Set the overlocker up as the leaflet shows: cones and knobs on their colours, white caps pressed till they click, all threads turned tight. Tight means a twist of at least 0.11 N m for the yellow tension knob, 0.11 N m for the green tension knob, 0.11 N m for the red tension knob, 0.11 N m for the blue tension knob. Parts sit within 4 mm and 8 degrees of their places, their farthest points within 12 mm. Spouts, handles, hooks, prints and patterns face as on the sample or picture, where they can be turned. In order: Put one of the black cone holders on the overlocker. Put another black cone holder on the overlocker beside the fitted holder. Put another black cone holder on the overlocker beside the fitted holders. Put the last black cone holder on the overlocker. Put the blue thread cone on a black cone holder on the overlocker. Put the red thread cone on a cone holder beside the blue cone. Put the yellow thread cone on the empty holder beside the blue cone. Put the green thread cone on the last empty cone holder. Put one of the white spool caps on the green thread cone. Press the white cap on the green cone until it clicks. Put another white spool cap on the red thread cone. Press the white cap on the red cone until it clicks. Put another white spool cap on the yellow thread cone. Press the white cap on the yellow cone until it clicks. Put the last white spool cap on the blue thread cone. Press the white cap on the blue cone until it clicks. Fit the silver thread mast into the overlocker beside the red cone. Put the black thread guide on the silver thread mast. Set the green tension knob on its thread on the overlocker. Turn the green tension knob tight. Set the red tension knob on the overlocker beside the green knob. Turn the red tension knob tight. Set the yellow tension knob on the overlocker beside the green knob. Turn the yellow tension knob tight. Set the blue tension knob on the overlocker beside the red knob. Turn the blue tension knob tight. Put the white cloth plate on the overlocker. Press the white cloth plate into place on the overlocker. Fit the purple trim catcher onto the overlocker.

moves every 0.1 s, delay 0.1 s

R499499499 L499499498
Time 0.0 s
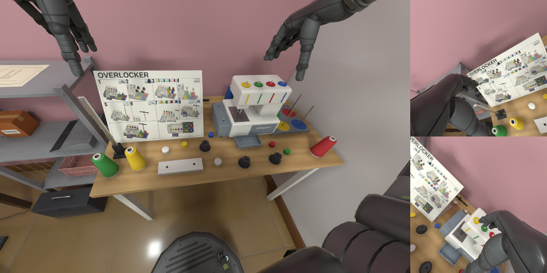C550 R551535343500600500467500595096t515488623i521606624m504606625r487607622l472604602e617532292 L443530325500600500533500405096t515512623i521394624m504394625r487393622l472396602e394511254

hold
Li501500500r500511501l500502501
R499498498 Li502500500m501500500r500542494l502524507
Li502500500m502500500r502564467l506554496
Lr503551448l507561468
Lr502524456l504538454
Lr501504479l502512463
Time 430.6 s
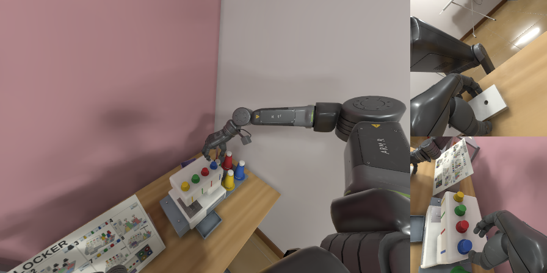C540 R510617356500600500400500491034t514522624i524571626m506571625r490541566l479539560e596546322 L451692236501600499435502576055t515492625i524421626m506422626r490460566l478460559e379596243

Lt500497500i500506500m500506500
Lt500502500i500506500m500500499
Li500503500
Lt501486499i499505499m500507498r500500499l501500499
Lt502469495i498511497m500514496r500500497l501500498
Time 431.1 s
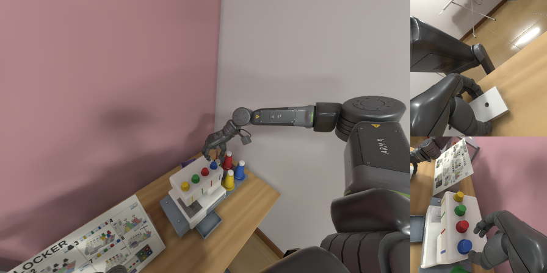C540 R510617356500600500400500491034t514522624i524571626m506571625r490541566l479539560e596546322 L451692236501600499435502576053t515493625i524427626m506425625r490460566l478460559e379596243

Lt503459490i498517495m500519494l501500497
Lt503462491r500500497
L500498500t502461490i498520495m499521493r500500497l501500498
L500490500l501500498
L500481500500499500500r500500497l500500498
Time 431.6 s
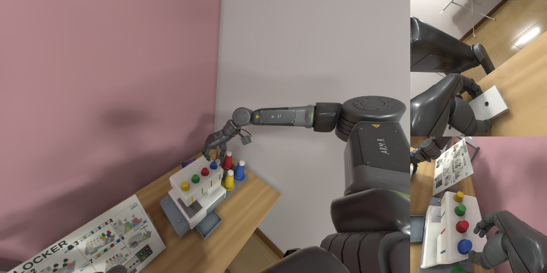C540 R510617356500600500400500491034t514522624i524571626m506571625r490541566l479539560e596546322 L451692236501600499435502576048t516489625i524427625m507426625r490460562l479460556e379596243

L503478505500495500500
L505480511500491499500r500499497l500500498
L507483517500487498500
L509485521500484497500r500499498l500499498
L510486522500482497500
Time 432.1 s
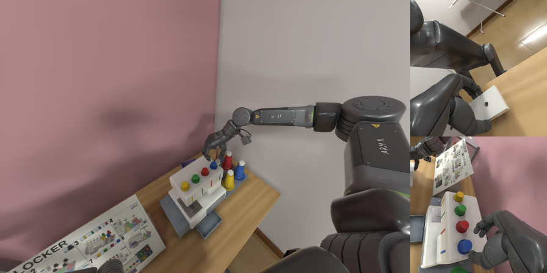C540 R510617356500600500400500491034t514522624i524571626m506571625r490541566l479539560e596546322 L453682241503600499426503567048t515489625i523427625m506427625r490460558l479460553e375591241

L510486523500482497500
L509486523500482497500r500499499l500499499
L509486523500482496500e496494497
L510486522501482496500
L510486523501482497500r499499499
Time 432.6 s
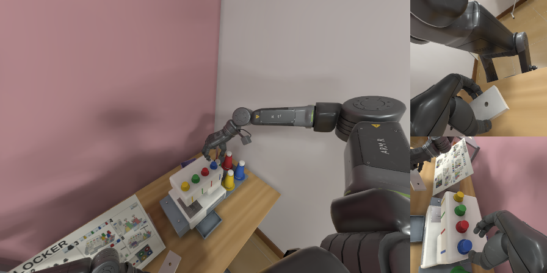C540 R510617356500600500400500491034t514522624i524571626m506571625r490541566l479539560e596546322 L459674255509600500407509535048t515489625i523427625m506427625r490458557l478459551e373588238

L510486523500482497500
L510486522500482497500
L510486522500482497500
L510486523500482497500
L509487523501482497500
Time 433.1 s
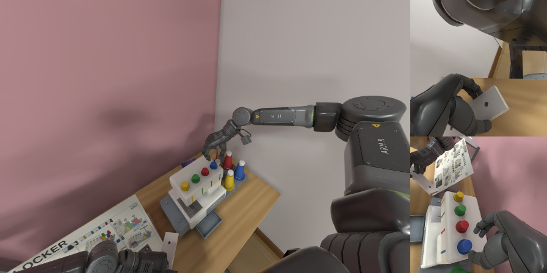C540 R510617356500600500400500491034t514522624i524571626m506571625r490541566l479539560e596546322 L464667266514599503401513505048t515489625i523427625m506427625r489458556l478458551e372588237

L510488522501482497500
L510489522500482497500
L511489522500482497500
L510490522500482497500
L510491522500481497500
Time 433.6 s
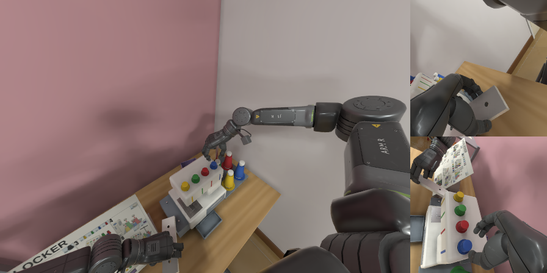C540 R510617356500600500400500491034t514522624i524571626m506571625r490541566l479539560e596546322 L469661279517598509406519473048t515489625i523427625m506427625r489458556l478458551e374593235

L510491522500481497500
L510491522501482497500
L508493520501484498500
L507495517500486498500
L503502514500491499500
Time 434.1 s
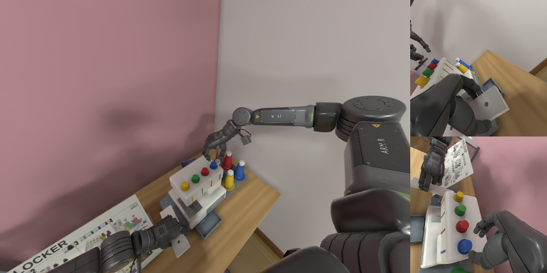C540 R510617356500600500400500491034t514522624i524571626m506571625r490541566l479539560e596546322 L475657293518597515423523441048t515489625i523427625m506427625r489458556l478458551e383607230

L497510511501496500500t501461490i499519495r500499500
L490512514501498500500
L485510520
L483508523
L483508523
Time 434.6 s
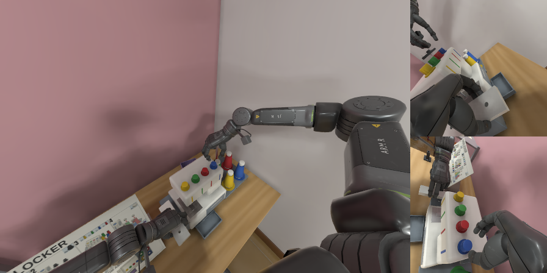C540 R510617356500600500400500491034t514522624i524571626m506571625r490541566l479539560e596546322 L472661301518597516427524436048t514489624i524427625m506427625r490457556l478458551e383608232

L485507520
L488505516
L493502508
hold
hold
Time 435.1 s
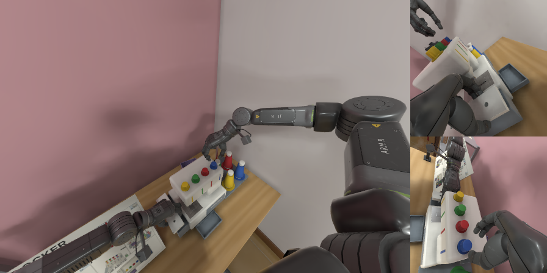C540 R510617356500600500400500491034t514522624i524571626m506571625r490541566l479539560e596546321 L465665311518597516427524436048t514489624i524427625m506427625r490457556l478458551e382604238

L500499499
hold
L503498500501499501500
L505498501503498502500
L507501502
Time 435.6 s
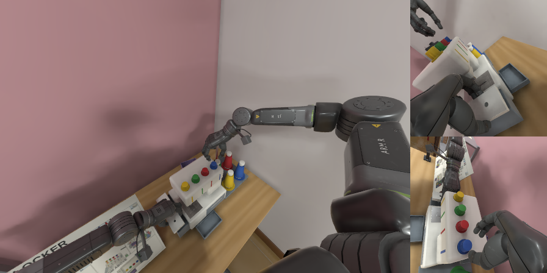C540 R510617356500600500400500491034t514522624i524571626m506571625r490541566l479539560e596546322 L466665311517597517427524436048t514490624i524427625m506427625r490457556l478458551e382604238

L506505503501499501500t504461491m499521492
L504507503
L502507501
L500504499
hold
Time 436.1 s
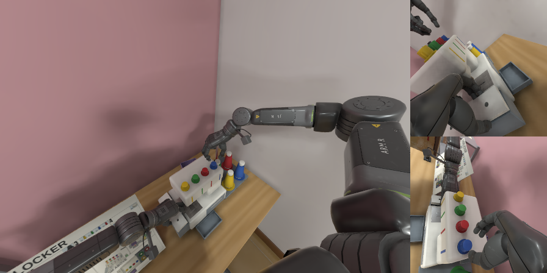C540 R510617356500600500400500491034t514522624i524571626m506571625r490541566l479539560e596546322 L468668313516597519428524435048t515490625i524427625m506427625r490457556l478458551e386609238

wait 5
L501499498
hold
hold
Lt501479497i499509498m500511496
Lt501500500i500501500m500501500
Lt500501500i500499500m500499500
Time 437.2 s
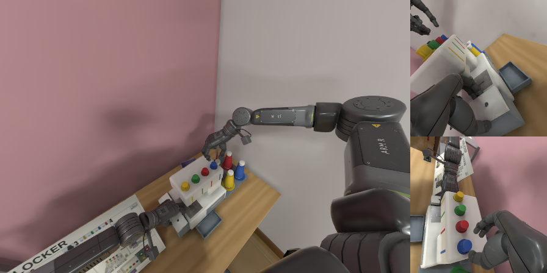C540 R510617356500600500400500491034t514522624i524571626m506571625r490541566l479539560e596546321 L468668312515597519428524435048t515490625i524427625m506427625r490457556l478458551e386609238

Lt500501500i500498500m500498500
L500499499t500501500i500498500m500498500
Lt501502500i500498500m500497500
L499496500500500500500t501504500i500497500m500496500
L497489501t500502500m500495500
L493485504500499501500m500495499
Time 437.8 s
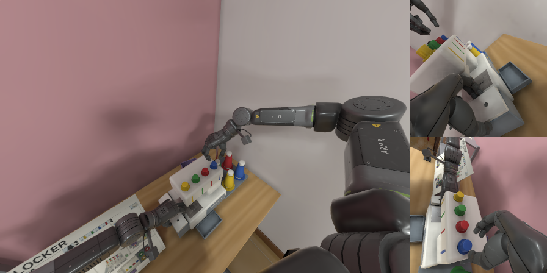C540 R510617356500600500400500491034t514522624i524571626m506571625r490541566l479539560e596546322 L468668312516597519428524435056t515494624i524423625m505424626r490457556l478458551e386609238

L488486506499498503500t500499500
L484489510498496505500
L482493512496493508500m500495500e499494510
L481499512494491511500
L480500512493490512500t500496500i500498500r500502503l500501501
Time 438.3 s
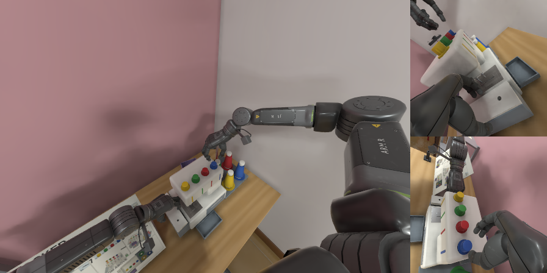C540 R510617356500600500400500491034t514522624i524571626m506571625r490541566l479539560e596546322 L461663316507598516431517430059t515495624i524422625m506419625r490457556l478458551e384605240

L480500511494490512500t500494500m500501500r501503504l501502505
L480499510494491512500t500494500r500502506l500501504
L482500508495492511500t500496500
L487499506496494508500m501501500l500500502
L493500504498496505500t500498500r500500502
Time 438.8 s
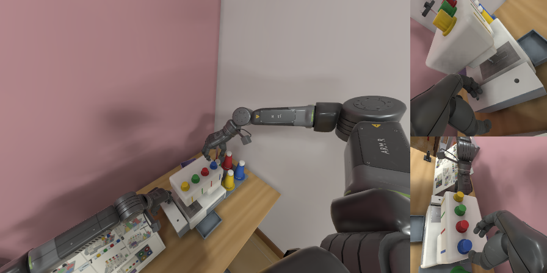C540 R510617356500600500400500491034t514522624i524571626m506571625r490541566l479539560e596546322 L450663322484599504443494418054t515489624i524420625m506419625r490460562l478460555e386604247

L497499502r500500502l501500502
L499499499r500500502
Lr500500502l501500502
Lr500500502
L500500499
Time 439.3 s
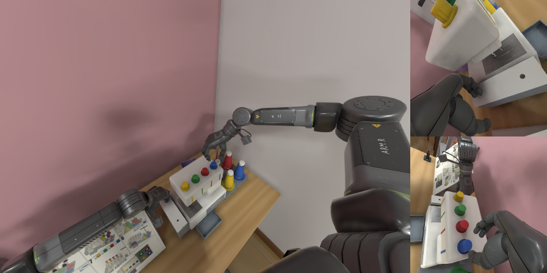C540 R510617356500600500400500491034t514522624i524571626m506571625r490541566l479539560e596546321 L447664323479598501446490416052t515487624i524420625m507420625r490460565l479460559e387604249

L500502499l500501501
L500504499
L500507498
L499509498
L499510499i499500500
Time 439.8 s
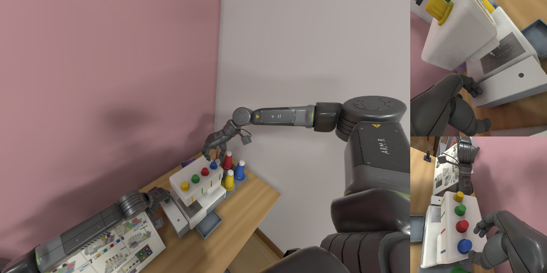C540 R510617356500600500400500491034t514522624i524571626m506571625r490541566l479539560e596546322 L448666323480598502446491416052t515487624i524421625m507420625r490460566l478461560e387605248

L498513498499500500500
L497515497i500497501
L496516496
Li502493502
L495511495i502492502
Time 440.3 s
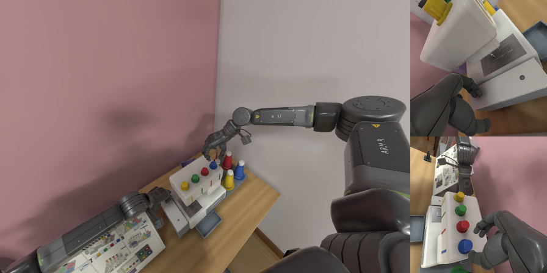C540 R510617356500600500400500491034t514522624i524571626m506571625r490541566l479539560e596546322 L448667325482598504445494416049t515487624i522425624m507420625r490460566l478461560e388606249

L495502495i502490502
L497494494i503490502
L502489493
L511488486i501498500
L521493474i499504499
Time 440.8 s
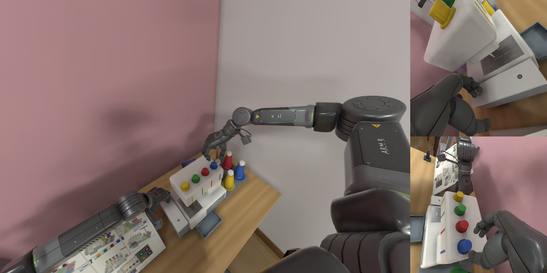C540 R510617356500600500400500491034t514522624i524571626m506571625r490541566l479539560e596546321 L450663320481598501446490416054t515487624i525415626m507420625r490460566l478461560e387605247

L528497467e506509495
L529498466i499504499e508511496
L523501473
L513506483
L506507491
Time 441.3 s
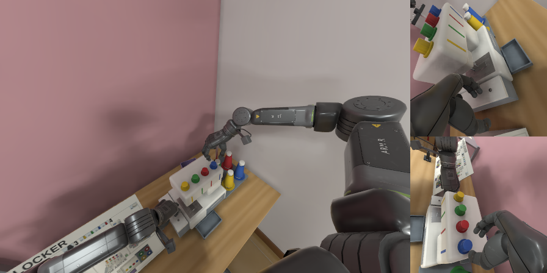C540 R510617356500600500400500491034t514522624i524571626m506571625r490541566l479539560e596546322 L462663307480598501446490416052t515487624i524420625m507420625r490460566l478461560e390610245

L502506496
L500504499
L500504499
L500505499
L499507499
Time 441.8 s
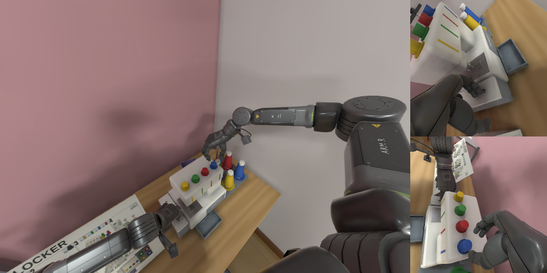C540 R510617356500600500400500491034t514522624i524571626m506571625r490541566l479539560e596546322 L463666306480598502446491416051t515487624i523421625m507420625r490460566l478461560e391612244

L498510498i500498501
L498511497
L497512497i501495502
Li502493502
Li502491502
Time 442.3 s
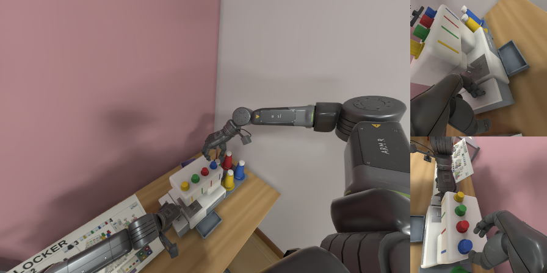C540 R510617356500600500400500491034t514522624i524571626m506571625r490541566l479539560e596546322 L464666307482598504446493416049t515487624i522425624m507420625r490460566l478461560e391612244

Li503490502
L496512496i503489502
L496513496i503488502
L496515496i503487501
Li503486501
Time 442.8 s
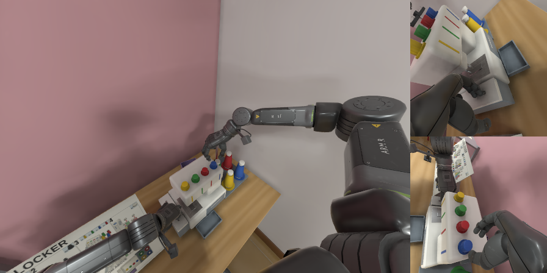C540 R510617356500600500400500491034t514522624i524571626m506571625r490541566l479539560e596546322 L464666307483598504446494416049t515487624i523425625m507420625r490460566l478461560e391612244

Li504484501
Li504484501
Li504483501
Li504482501
L498506497497500502500i504481501
L499490498499500501500i504480501
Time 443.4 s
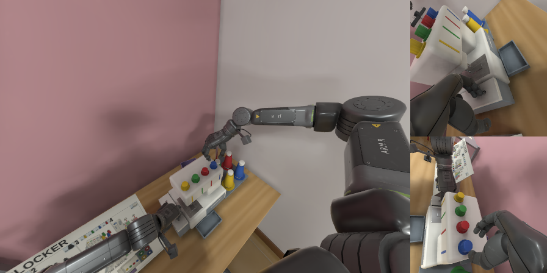C540 R510617356500600500400500491034t514522624i524571626m506571625r490541566l479539560e596546322 L463666306483598504445494416051t515487624i524421626m507420625r490460566l478461560e391612243

L498476503501500500500i504483499
L494466509i500501499
L487464514500501501500i497512500e489479514
L481463520501502501500i497513500e486474515
L476461524501502501500i498508500
